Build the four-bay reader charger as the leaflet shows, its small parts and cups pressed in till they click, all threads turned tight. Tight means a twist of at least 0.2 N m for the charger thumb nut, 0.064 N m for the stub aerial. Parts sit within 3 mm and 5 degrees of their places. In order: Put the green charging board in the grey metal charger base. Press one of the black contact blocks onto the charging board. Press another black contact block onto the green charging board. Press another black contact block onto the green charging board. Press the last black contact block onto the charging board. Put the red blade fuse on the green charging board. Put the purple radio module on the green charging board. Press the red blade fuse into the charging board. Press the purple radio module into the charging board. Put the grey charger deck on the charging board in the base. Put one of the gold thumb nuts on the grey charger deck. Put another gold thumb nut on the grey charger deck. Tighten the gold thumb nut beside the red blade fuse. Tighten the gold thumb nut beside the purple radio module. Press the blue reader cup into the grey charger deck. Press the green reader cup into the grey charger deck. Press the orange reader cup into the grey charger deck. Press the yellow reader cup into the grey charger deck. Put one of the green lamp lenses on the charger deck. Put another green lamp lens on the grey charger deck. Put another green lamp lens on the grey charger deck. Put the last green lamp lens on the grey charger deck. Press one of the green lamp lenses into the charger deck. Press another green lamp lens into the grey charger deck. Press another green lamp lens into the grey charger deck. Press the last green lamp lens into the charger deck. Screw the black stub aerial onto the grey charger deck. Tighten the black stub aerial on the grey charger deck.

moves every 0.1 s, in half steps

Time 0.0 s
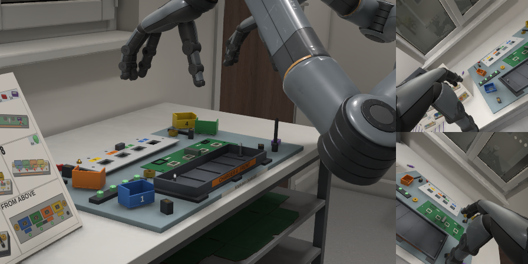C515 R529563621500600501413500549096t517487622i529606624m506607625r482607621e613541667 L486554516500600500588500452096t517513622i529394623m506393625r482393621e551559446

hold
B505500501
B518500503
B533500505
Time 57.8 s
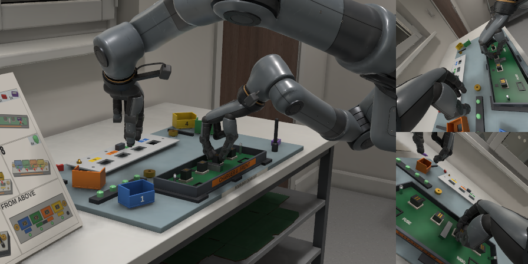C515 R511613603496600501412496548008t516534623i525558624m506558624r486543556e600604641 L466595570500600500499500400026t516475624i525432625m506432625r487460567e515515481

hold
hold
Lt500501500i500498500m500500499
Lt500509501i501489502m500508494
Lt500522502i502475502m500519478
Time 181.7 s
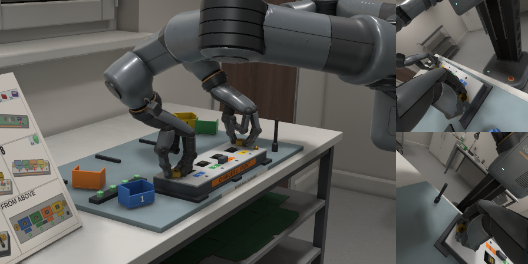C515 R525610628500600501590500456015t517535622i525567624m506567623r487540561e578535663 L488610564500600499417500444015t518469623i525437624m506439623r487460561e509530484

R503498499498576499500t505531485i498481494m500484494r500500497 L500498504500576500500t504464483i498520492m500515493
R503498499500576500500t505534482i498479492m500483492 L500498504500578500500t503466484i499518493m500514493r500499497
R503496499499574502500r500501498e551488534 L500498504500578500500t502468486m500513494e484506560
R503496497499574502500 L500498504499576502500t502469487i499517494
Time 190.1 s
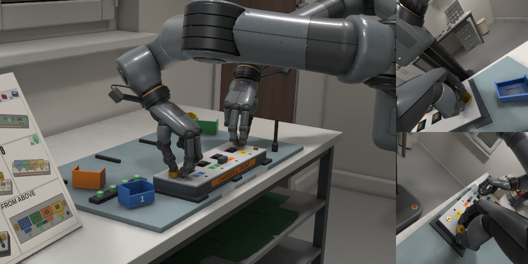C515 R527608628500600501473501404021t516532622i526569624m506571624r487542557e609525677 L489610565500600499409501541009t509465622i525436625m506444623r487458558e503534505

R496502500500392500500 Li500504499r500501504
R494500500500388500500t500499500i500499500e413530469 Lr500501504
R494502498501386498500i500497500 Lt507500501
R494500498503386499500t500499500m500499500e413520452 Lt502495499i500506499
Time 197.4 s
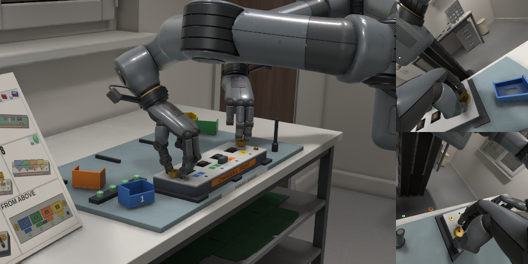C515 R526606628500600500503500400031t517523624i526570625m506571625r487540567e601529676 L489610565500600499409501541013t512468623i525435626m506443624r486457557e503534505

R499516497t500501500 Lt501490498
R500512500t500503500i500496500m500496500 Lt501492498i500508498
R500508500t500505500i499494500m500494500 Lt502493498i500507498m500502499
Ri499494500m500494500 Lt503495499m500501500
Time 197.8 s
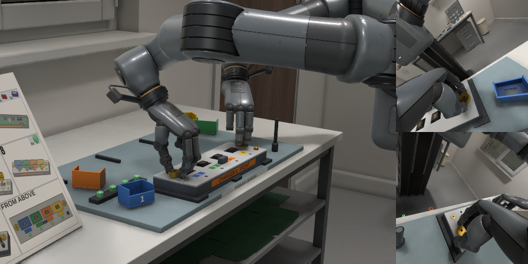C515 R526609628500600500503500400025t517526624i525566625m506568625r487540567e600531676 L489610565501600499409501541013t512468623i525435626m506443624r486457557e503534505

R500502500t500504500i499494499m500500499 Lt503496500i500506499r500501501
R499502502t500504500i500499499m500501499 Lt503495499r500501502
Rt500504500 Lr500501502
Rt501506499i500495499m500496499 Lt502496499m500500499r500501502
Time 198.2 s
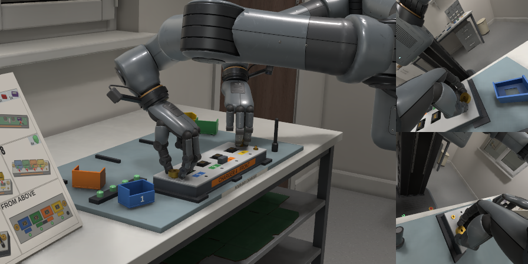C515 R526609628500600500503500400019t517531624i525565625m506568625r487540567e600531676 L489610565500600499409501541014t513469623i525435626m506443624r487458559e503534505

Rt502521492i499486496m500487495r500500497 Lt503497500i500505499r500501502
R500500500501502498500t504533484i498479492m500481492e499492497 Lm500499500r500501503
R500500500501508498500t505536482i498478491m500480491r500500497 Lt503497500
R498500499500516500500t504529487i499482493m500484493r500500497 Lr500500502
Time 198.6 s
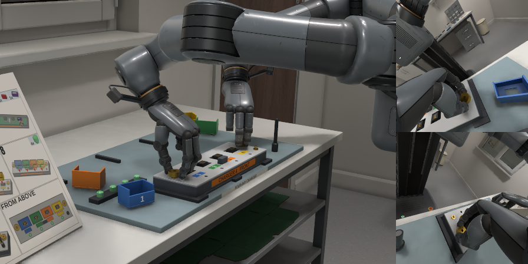C515 R527609628501600500499500400015t516533623i525562624m506566624r487540563e600530676 L489610565500600499409501541015t514470624i525435626m506442624r487459562e503534505

R498500499500522500500t504525489i499485494m500485494r500500497 Lt503498499r500500502
R499500502500526500500t505529487i499483494m500483493r500500497
R499500502500528500500t506532484i499482493m500482492r500500497 Lr500500502
R497500501502528501500t508536482i498481492m500480491 Lt501495499m500501500
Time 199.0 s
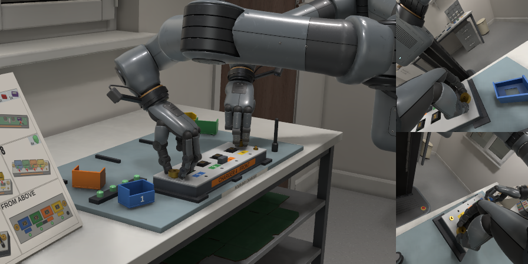C515 R527609628501600500480500402015t513533622i525561624m506567624r487540559e605528677 L489610565500600499409501541015t514471623i525435626m506442624r487459564e503534505

R497500501502528501500t509535483i499482493r500501498 Lt500491498i500507498m500502499r500500499
R497500501500528500500r500501498e518482503 Lt500486496i499509497m500504498r500500497
R497500501500530500500t511534484i499483493m500480491 Lt501486496i499510497m500505498
R497500501500528500500t512532485i499485494m500481492r500501499 Lt501489497i499508498m500503499r500500497
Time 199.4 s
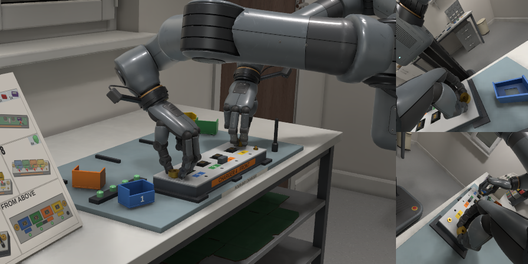C515 R527609627501600500461500408014t511533622i525560624m506567624r487541557e608525677 L489610565500600499409501541013t512469623i525435626m506444624r487459561e503534505

R497498503499522502500t513531486m500482492 Lt501490498r500500497
R497498503500516500500t513530487i499487495r500501499 Lt501491498
R497500503502512501500t514529488m500483493r500501499 Lt501490498r500499498
R500500500500500500500t514528488 Lt501491498m500502499r500499498
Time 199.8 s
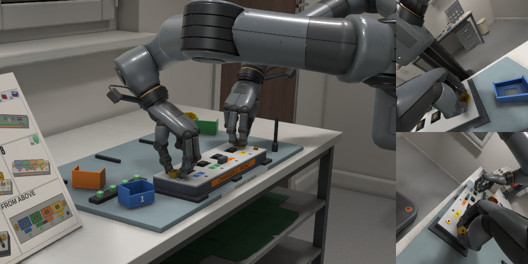C515 R527609627500600500453500412014t511533622i525560624m506567624r486543556e610524677 L489610565500600499409501541013t512469623i525435626m506443624r487459558e503534505

hold
hold
Rt515529488 Lr500499499
hold
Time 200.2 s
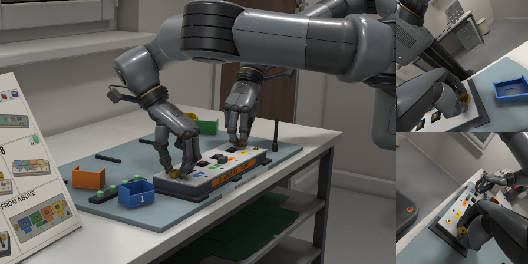C515 R528609627501600499455500411012t517534623i525558624m506567624r486543556e610524678 L489610565500600499409501541013t512469623i525435626m506443624r487458557e503534505

Rt513525490i499489496m500485494 Lt501493498i500506498
Rt496507498i500497499m500494498 L500500500t500497499i500503499m500501499
R496498505t491491502i500503500m500501500 L500498500t500501500i500499500m500499500r500501501
Rt490486504i500505501m500502500 L498496499t500501500
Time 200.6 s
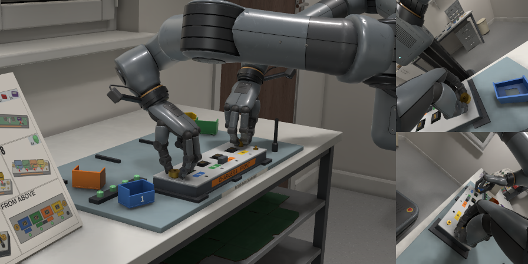C515 R528609626501600499454500411005t524541620i525558623m506568625r486543556e610524678 L489610565500600499409501541016t512470623i525434626m506442624r487458557e503534505

R495498507t491486503i500505501m500502500 L497496501t500501500i500498500m500498500
R495492507t492488502i500504501m500502500 L497492501t500502500i500498500m500497500
R495486507t491488501i501506500m500504500r500500501 L497486501t500504500i500496500m500495500
R496476509500498500500t496492500i501508500m500505500r500499505 L495476496500502500500t502506500i501495499m500489500r500501504
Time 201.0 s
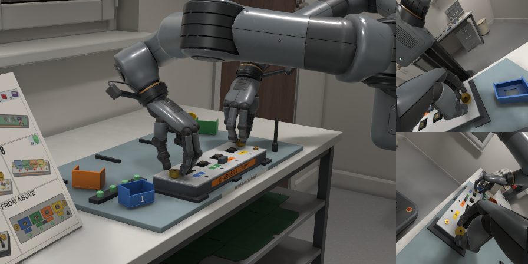C515 R527607628501600499454500411025t514527623i525565624m506572625r486543557e611523678 L488607565500600499409501541023t512474623i526431626m506437624r487458558e503533504

R494470517500496500500t500497501i500505501m500501500r500497506 L492468488500508500500t504499500i500502499m500495500r500501505
R485478541500492500500t502494501i501507501m500505500r500498507 L478474473500518500500t504503500i500499499m500493500r500501506
R474490569500488500500t502490501i501511501m500510500r500499505 L460486457500528500500t502508500i501493499m500491500r500500505
R463500593500486500500t502489500i501511500r500500504e477518500 L445498443500538500500t501513500i501488500m500487500r500500504e506494485
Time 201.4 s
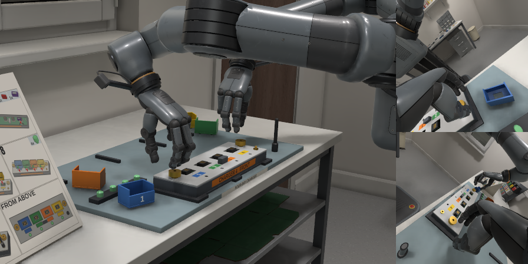C515 R523603639500600500460500408044t516518624i526577625m506580625r487540565e611525678 L482603557500600500417501556037t516480623i526426624m506426624r487460565e504531502

R458502606500484500500m500504500e465522496 L439502434502542501500
R458500612502482501500m500499500e453530493 L447506442502538501500
R458500612502482501500e445534488 L461514455500528500500
R458500612502482501500m500499500e433532479 L478516474499518502500
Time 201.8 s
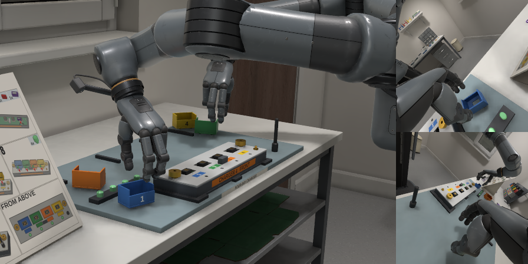C515 R514603664500600499473500404052t517513623i527581625m506581625r487540566e601531676 L471605546501600501433500574052t516487623i527419625m506419624r487460566e505531498

R457500610502482501500e420538468 L491514490
R464504591502486501500e426548464 L497510497
R474514569502490501500 L500504500500500500500
R486518542
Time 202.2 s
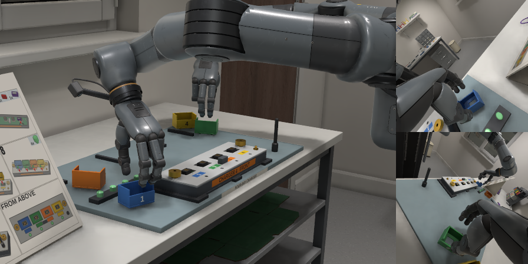C515 R507605682500600499483499401052t517512623i527581625m506581625r487540566e585540668 L471606545500600500435500576052t516487623i527419625m506419624r487460566e504532498

R494516517
R498510506
L500500500
R499500502
hold
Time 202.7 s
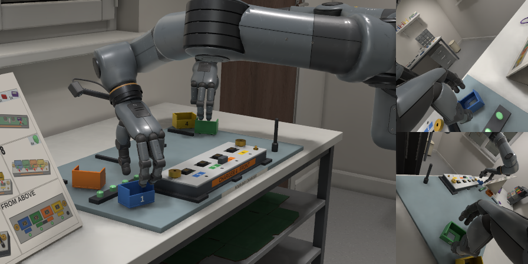C515 R507607683500600500483500401052t517512623i527581625m506581625r487540566e582542666 L471606545500600500435500576052t516487623i527419625m506419624r487460566e504532498

R500498500500498500500
R500498500
hold
hold
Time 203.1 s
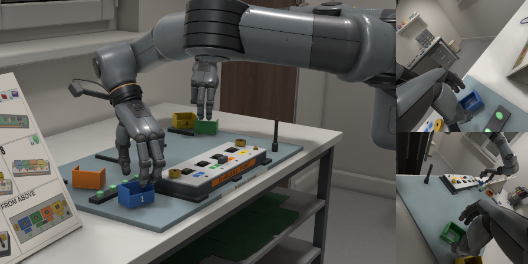C515 R507606683500600500484500401052t517512623i527581625m506581625r487540566e581543666 L471606545500600500435500576052t516487623i527419625m506419624r487460566e504532498

R500504500 L501502498
R502508501 L501508498
R502518501 L501518498498500499500
R502526501 L501526498
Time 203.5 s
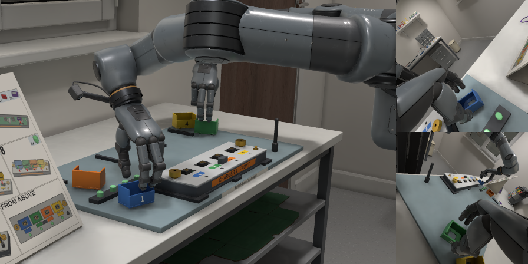C515 R507608683500600500484500401052t517512623i527581625m506581625r487540566e581544666 L471608545500600500435500576052t516487623i527419625m506419624r487460566e504533498

R500532500 L500532500
R500530500t500503500i500497500m500497500 L500530500t501496500i500503500m500502500
R500520500t500505500i500495500m500495500 L501520498t501493500i500505500m500504500
R502510501t500505500i500495500m500495500 L500510500i500505500m500504500
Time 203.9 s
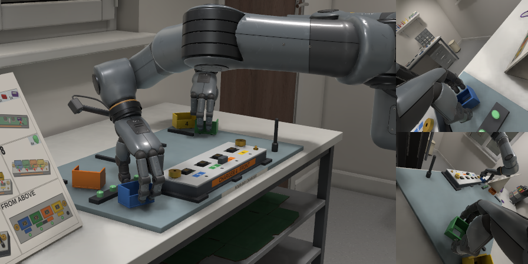C515 R507614683500600500484500401047t517515623i526579625m506578625r487540566e580547664 L471614545500600499435501576046t517484623i526422625m506421624r487460566e504536499

Rt500504500i499495500m500495500 Lt500496500i500505500m500504500
Rt500504500i499494500m500495500 Lt500497500i500505500m500504500
R500500500t500504500i499494500m500495500 Lt500497500i499505500m500504500
Rt500504500i499494500m500494500 Lt500501500i500501500m500504500
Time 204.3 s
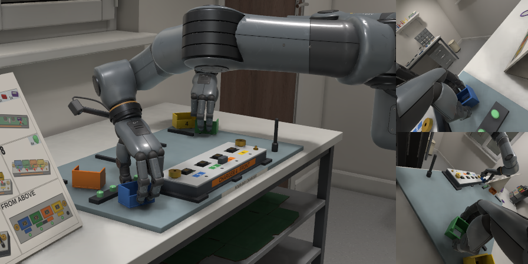C515 R507615683500600500484500401037t517519624i526572625m506572625r487540566e580547664 L471615545500600499435501576037t517480624i526427625m506426624r487460566e504536500

Rt500505499i500497499m500497499 Lm500504501
Rt501518496i499492498m500493497r500500498 Lt500499500i500502500m500499501
Rt503530492i499487496m500488495r500500497 Lt501486498i499508499m500504499r500500499
R500494500t503532490i499484495m500486494r500500497 L500496500t502474494i499513497m500510496r500500497
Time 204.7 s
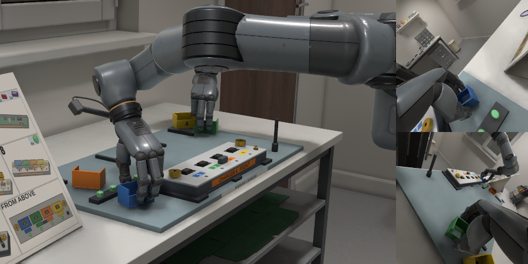C515 R507615683500600500484500401034t516521623i526571625m506571624r487540565e580547664 L471615545500600499435501576036t517480624i526428625m506427625r487460566e504536500

R501486498t504532490i499482495m500484494r500500497 L502488501t503467489i499517495m500515494
R504466495t504532490r500500497 L505468504t503469490m500514495r500500497
R507448488500504500500r500500497e534462530 L509452510500496500500t504468490i499518495m500515495r500500497
R516438468500510500500r500500497e559446541 L522446526500490500500r500500497
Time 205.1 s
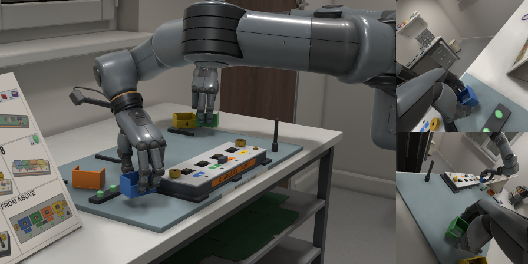C515 R508608682500600500483500402033t516521623i526570624m506570624r487540561e584543668 L472609546500600500434501575033t516478623i526429625m506428624r487460562e504533499

R526436448500516500500e580444547 L536448541500486500500r500500497e500478513
R535446430500522500500r500501498 L549462557500482500500e499482519
R541458415500528500500 L561478570500476500500t504468489r500499497e498486529
R547476402498530499500 L565492576500474500500
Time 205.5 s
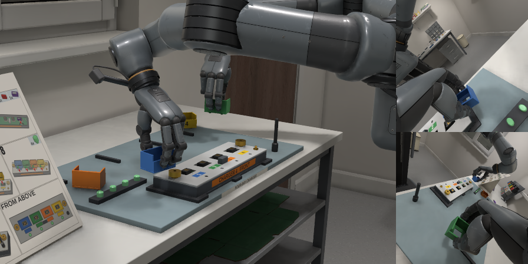C515 R514597667500600501467501406033t516521623i526570624m506570624r487541558e603531677 L482601558500600500424500565033t516478623i526429625m506428624r487459559e504530503

R548488401498530499500r500501499 L562496574500476500500
R543496409498528499500 L551506562501480498500r500499499
R534500425497522501500 L537516544501484498500
R523500449497514501500e528482500 L519520524
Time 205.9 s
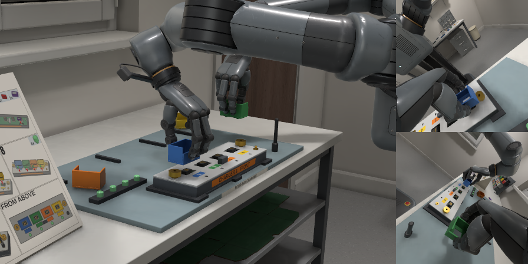C515 R523595648500600501448500415033t516521623i526570624m506570624r487542557e618525679 L493602572500600499415500552033t516478623i526429625m506428624r487458557e503531510

R512500473498508499500 L507516511503496499500
R504500489 L501508503
L500502500
hold
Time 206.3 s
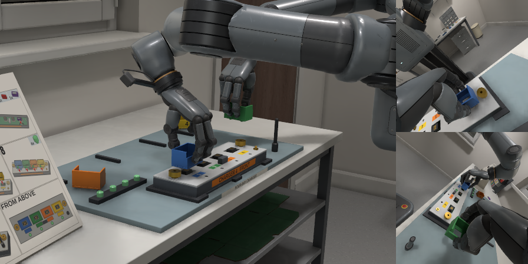C515 R525596644500600500445500416033t516521623i526570624m506570624r487542557e619523679 L494604573501600500414500551033t516478623i526429625m506428624r486458557e503532510

hold
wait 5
L500502500
L500504500497500501500
L500506500497498501500
